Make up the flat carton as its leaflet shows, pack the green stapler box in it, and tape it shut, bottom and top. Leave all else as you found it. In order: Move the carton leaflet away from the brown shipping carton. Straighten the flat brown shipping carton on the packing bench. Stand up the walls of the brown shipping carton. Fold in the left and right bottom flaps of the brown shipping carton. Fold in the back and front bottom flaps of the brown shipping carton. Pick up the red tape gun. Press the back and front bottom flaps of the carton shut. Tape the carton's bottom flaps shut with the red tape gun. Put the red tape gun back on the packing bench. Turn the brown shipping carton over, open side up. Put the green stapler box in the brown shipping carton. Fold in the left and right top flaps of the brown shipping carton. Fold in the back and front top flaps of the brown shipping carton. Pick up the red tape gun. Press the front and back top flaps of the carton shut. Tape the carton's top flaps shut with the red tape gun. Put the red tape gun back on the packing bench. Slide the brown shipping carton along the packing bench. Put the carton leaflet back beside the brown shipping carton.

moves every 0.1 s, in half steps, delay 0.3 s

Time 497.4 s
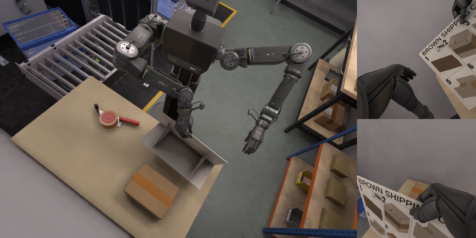C561 R551710336553582479446514417000t513532604i518542605m503541605r490539602l478538591e473657397 L624717330476588460545547576080t513510603i517411604m503411605r490410602l477413586e668642418

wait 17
R497504503500498500500
R496514502499496498500
R495530498498492496500
R494544496498490496500
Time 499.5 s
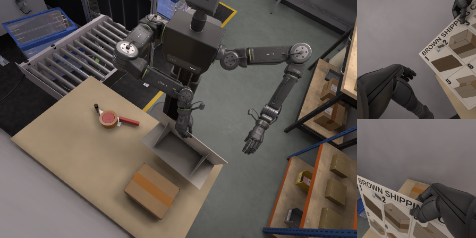C561 R551711336553582479446514417000t513532603i518542605m503541605r490539602l478538591e473657397 L624717330476588460545547576080t513510603i517411604m503411605r490410602l477413586e668642418

R492554497498488496500
R492562497498490496500e493538499
R493564499
R496566500497496499500
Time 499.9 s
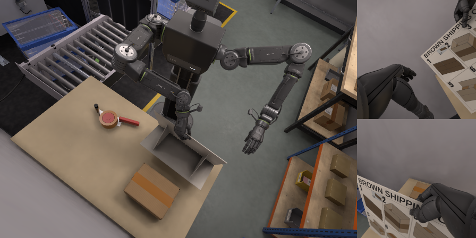C561 R551717335556581482451515414000t513532604i518542605m503541605r490539602l478538591e471662397 L624717330476588460545547576080t513510603i517411604m503411605r490410602l477413586e668642418

R496560500
R494554496
R489542490
R484532483t503536478
